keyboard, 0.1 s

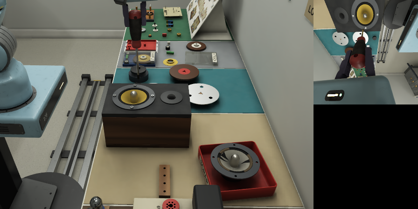R -72 306 769, 2 100 -4, -99 1 -16, 31. Base. Camera 641, 0 60 80, 100 1 0

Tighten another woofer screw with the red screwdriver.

> f5 s1 q3 x31
